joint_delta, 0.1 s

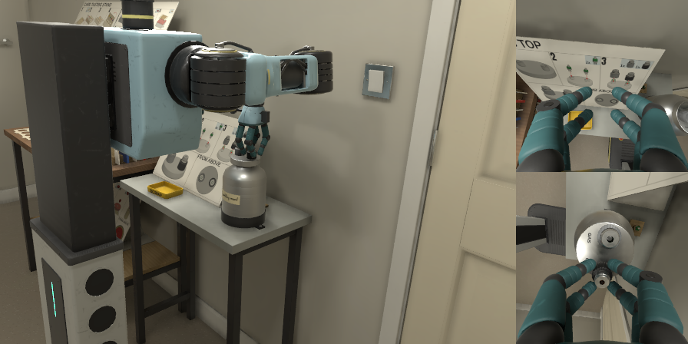R joints 91 1 -98 77 92 -83 67, 446 75 230, 0 -1 -100, 99 17 0, 15, tips 19 -16 131, 19 15 131, -19 15 131, -19 -16 131. L joints 77 92 -74 133 -112 70 -40, 456 345 316, 53 5 -85, 9 -100 0, 26, tips 19 21 131, 19 -21 131, -19 -21 131, -19 21 131. Torso joints 741. Base. Camera -413 -844 588, 66 68 -32, 73 -68 4

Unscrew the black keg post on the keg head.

R501503493505501511871501t500500500i500500500m500500500r500500500 L498500498500497497501501t500500500i500500500m500500500r500500500 T502 B500500500
